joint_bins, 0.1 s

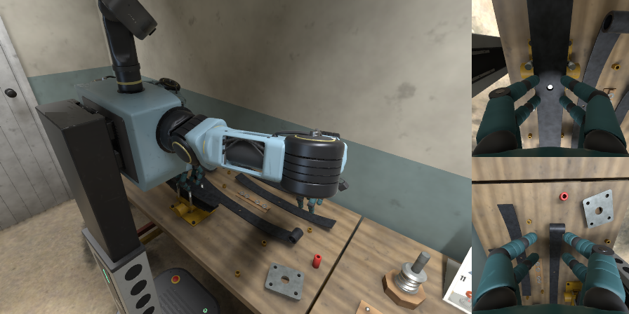R joints 17 103 -33 117 -86 71 21, 362 -432 208, 0 0 -100, -100 0 0, 38, tips 19 -27 131, 19 27 131, -19 27 131, -19 -27 131. L joints 82 13 -109 131 -110 80 120, 213 3 145, 0 1 -100, 100 0 0, 30, tips 19 22 131, 19 -24 131, -19 -24 131, -19 23 131. Torso joints 790. Base. Camera -244 -630 740, 64 56 -52, 66 -75 2

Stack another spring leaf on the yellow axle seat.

128 128 128 128 128 128 128 86 128 128 128 128 128 128 128 128 128 128 128 128 128 128 128 128 128 128 128 35 128 128 128 128 128 128 128 128 128 128 128 128 128 128 128 128
